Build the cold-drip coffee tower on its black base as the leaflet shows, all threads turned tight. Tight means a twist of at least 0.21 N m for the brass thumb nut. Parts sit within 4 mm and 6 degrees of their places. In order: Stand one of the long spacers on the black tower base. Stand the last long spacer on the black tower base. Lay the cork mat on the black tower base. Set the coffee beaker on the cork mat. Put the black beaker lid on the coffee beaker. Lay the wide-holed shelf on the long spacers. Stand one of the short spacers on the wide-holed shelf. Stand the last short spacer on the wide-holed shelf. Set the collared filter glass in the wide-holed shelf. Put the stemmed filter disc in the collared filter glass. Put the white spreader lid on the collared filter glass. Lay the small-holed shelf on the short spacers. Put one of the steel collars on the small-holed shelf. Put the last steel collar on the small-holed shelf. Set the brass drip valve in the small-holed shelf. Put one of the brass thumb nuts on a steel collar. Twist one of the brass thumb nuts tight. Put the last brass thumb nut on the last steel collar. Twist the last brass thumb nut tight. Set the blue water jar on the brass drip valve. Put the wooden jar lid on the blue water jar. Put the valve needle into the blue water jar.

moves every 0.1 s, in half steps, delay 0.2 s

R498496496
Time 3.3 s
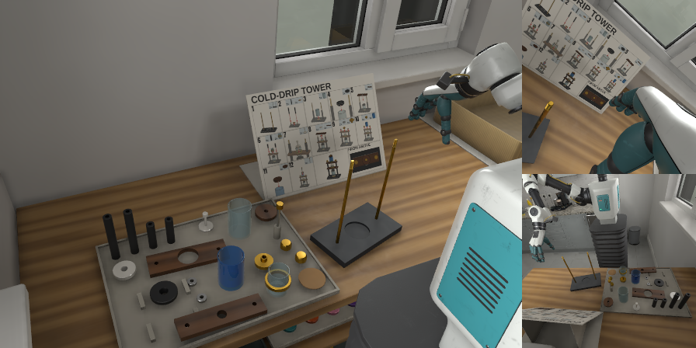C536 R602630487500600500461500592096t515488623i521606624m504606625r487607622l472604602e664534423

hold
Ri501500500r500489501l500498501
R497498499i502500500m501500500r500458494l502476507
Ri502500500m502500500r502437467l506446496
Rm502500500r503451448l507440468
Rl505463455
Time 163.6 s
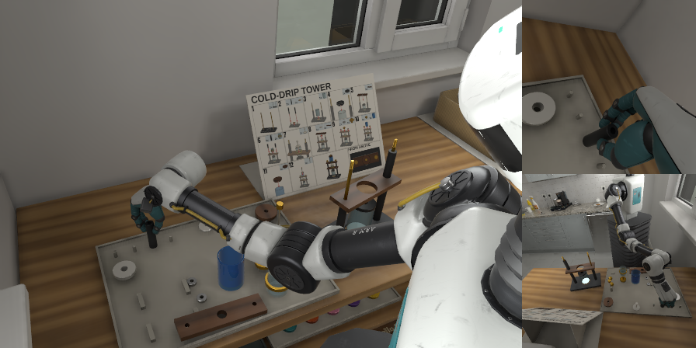C536 R439683451500600500412500548012t515533623i524560625m506560625r490540558l479540553e521640389

R531396492
R548396488
R562400486r499501499l500501499
R570404484
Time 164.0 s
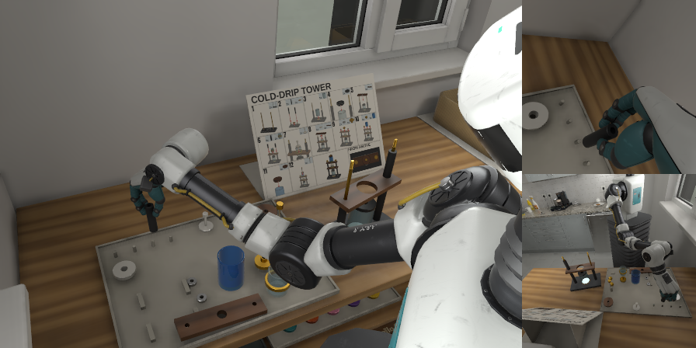C536 R441668451500600501412500548012t515533624i524560625m506560625r490541557l478541552e523640391

R575406484
R577406485
R577406485
R576408484
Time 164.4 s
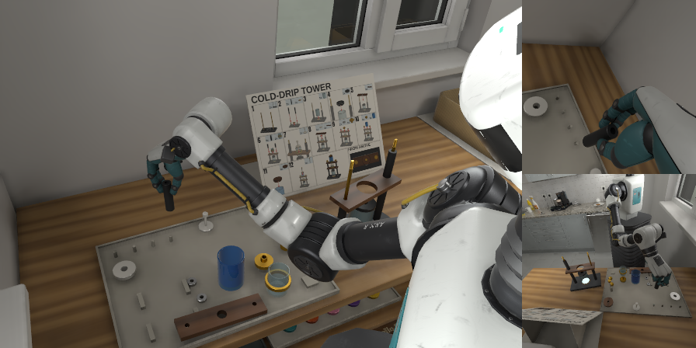C536 R452651449500600501412499548012t514533624i524560625m506560625r490542556l478542551e532641397

R576406484498502501500
R576408484
R573410485
R566416486
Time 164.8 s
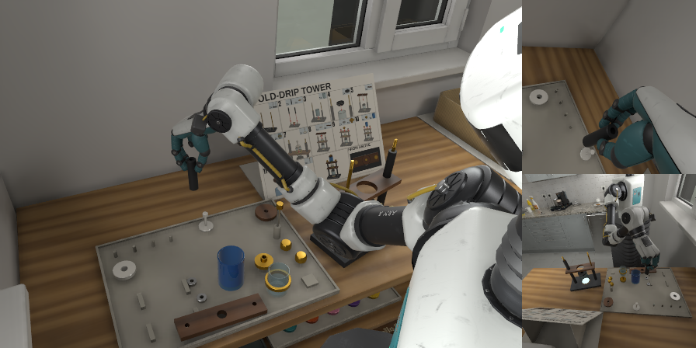C536 R469632446499600501412499548012t514533624i524560625m506560625r490542556l478542551e544636408

R557430489
R543446488
R524468491
R508484494
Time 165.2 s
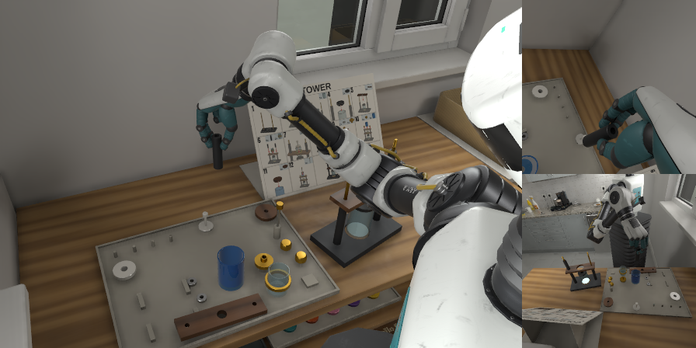C536 R482616444499600501413499549012t514533624i524560625m506560625r490542556l478542551e562622422

hold
hold
hold
hold
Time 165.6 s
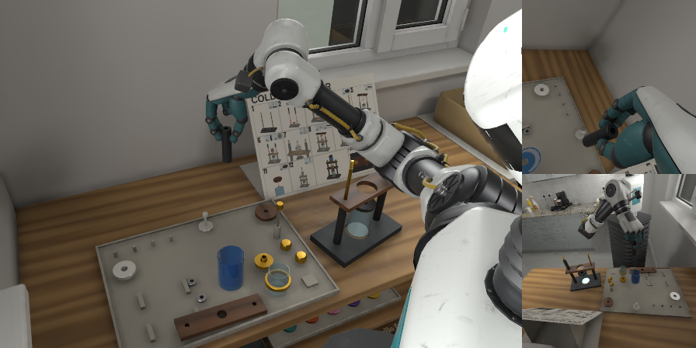C536 R485613443499600500413499548012t514533624i524560625m506560625r490542556l478542551e570614425

hold
R496496497
hold
hold
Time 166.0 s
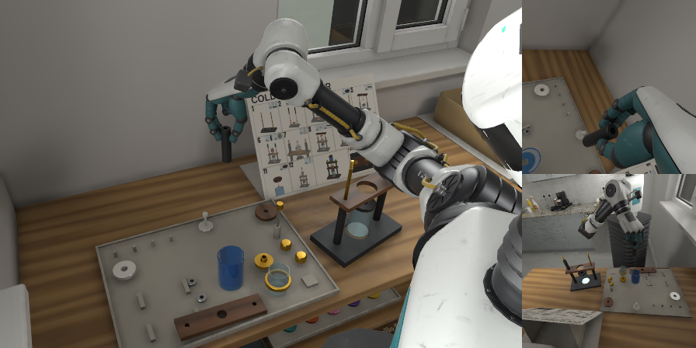C536 R485613443499600500413499548012t514533624i524560625m506560625r490542556l478542551e570614425

Rt503509498m500496498r500501500
hold
hold
B499500496
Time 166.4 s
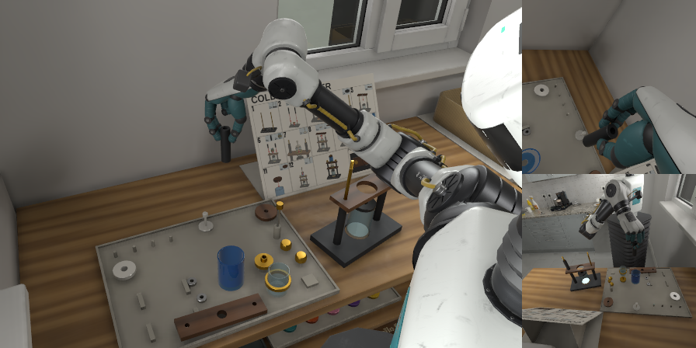C536 R485613443499600500413499548012t515533624i524560625m506560625r490542556l478542551e569615425

B497499485
B495498469
B492497453
B490496441
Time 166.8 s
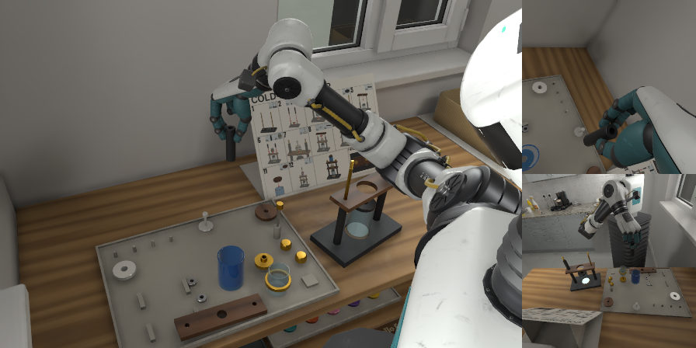C536 R489613445500600500414500551012t516533624i524560625m506560625r490543556l478542551e571615425

B488495433
B488496430
Rt501509497m500497499 B488496432
B490496439
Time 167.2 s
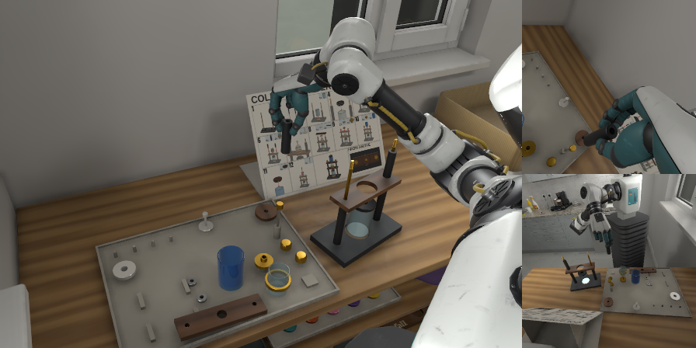C536 R520613453499600500425500566012t516533624i524560625m506560625r490543556l478542551e596614419

B492497450
B494498465
B496499481
hold
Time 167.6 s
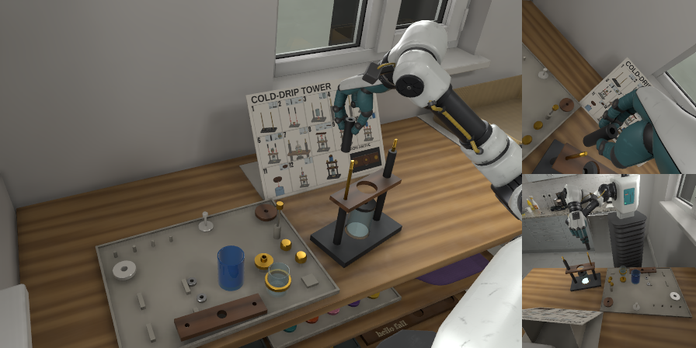C536 R550612455499600500437499577012t515533624i524560625m506560625r490543556l478542551e619615409

hold
hold
hold
hold
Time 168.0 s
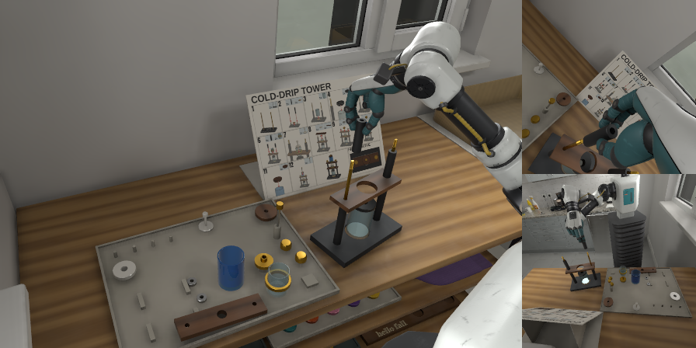C536 R553613455499600500438499579012t515533624i524560625m506560625r490543556l478542551e624615406

hold
hold
hold
R496508497503500501500
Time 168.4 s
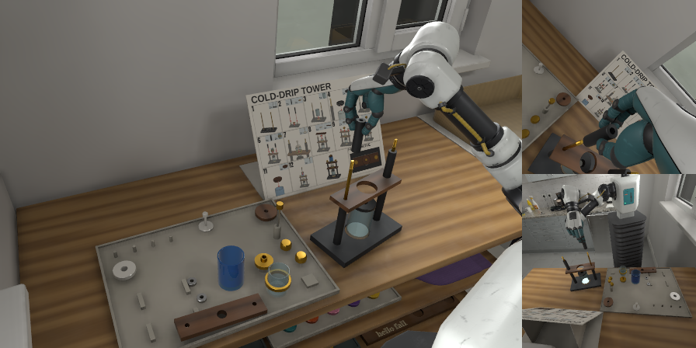C536 R553613455499600500438499579012t515533624i524560625m506560625r490543556l478542551e624615406

R494518496504500503500
R496522495
R496518495
hold
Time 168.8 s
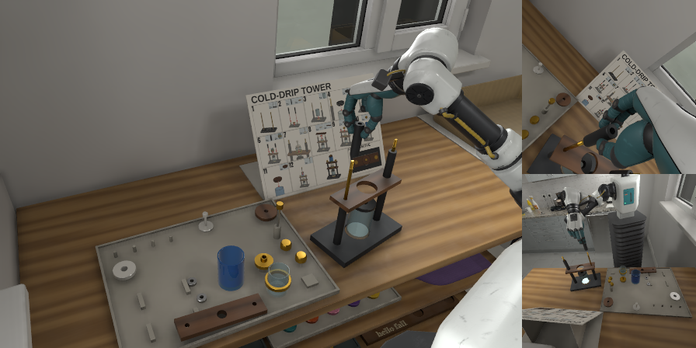C536 R553615455499600502438498579012t515533624i524560625m506560625r490543556l478542551e627614405

hold
hold
R497498499502498499500
R497502499
R497506499t500509497
